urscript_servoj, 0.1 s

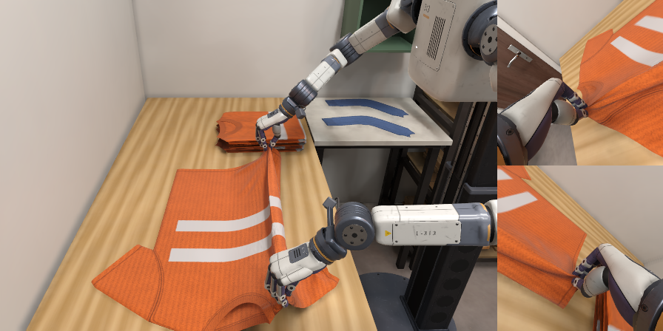R joints 32 46 -67 105 9 -60 69, 518 -196 914, 7 0 -100, 100 0 7, 0, tips 16 32 123, 21 47 125, 5 46 125, -12 47 122, -28 49 109. L joints 1 52 -16 92 39 -41 18, 520 428 913, 6 0 -100, -100 0 -6, 0, tips 16 -38 126, 22 -52 126, 6 -53 126, -12 -47 122, -27 -49 109. Torso joints 880. Base. Camera 615 990 1570, -3 -85 -52, -100 3 1
servoj([0.5625, 0.8037, -1.1692, 1.8368, 0.1627, -1.0416, 1.2096]) # right
rq_move(255) # right
set_thumb([0.016, 0.032, 0.123]) # right
set_index([0.021, 0.047, 0.125]) # right
set_middle([0.005, 0.046, 0.125]) # right
set_ring([-0.012, 0.047, 0.122]) # right
set_little([-0.028, 0.049, 0.109]) # right
servoj([0.0226, 0.9159, -0.2822, 1.6103, 0.6860, -0.7075, 0.3163]) # left
rq_move(255) # left
set_thumb([0.016, -0.038, 0.126]) # left
set_index([0.022, -0.052, 0.126]) # left
set_middle([0.006, -0.053, 0.126]) # left
set_ring([-0.012, -0.047, 0.122]) # left
set_little([-0.027, -0.049, 0.109]) # left
set_torso([0.880])
set_base([0.000, 0.000, 0.0000])

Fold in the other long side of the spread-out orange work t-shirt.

servoj([0.5723, 0.8169, -1.1586, 1.8707, 0.1733, -1.0638, 1.2025]) # right
set_thumb([0.021, 0.071, 0.103]) # right
set_index([0.018, 0.025, 0.113]) # right
set_middle([0.005, 0.035, 0.118]) # right
set_ring([-0.012, 0.048, 0.122]) # right
set_little([-0.028, 0.050, 0.109]) # right
servoj([0.0098, 0.9335, -0.2613, 1.6454, 0.6856, -0.7150, 0.3332]) # left
set_thumb([0.021, -0.084, 0.099]) # left
set_index([0.018, -0.026, 0.113]) # left
set_middle([0.005, -0.040, 0.119]) # left
set_ring([-0.012, -0.048, 0.122]) # left
